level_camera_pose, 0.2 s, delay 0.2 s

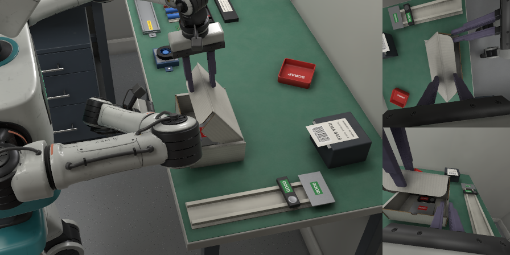R 4 954 912, 85 50 18, 20 1 -98, 14. L 23 897 1049, 10 99 3, -97 10 -21, 46. Base. Camera 1061, 0 71 70, 100 0 0
R501738478585550518520501402014 L506724512510599503403510479046 B500500500

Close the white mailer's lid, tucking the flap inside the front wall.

R502738474581556517520501402014 L505726512516599504404516478045
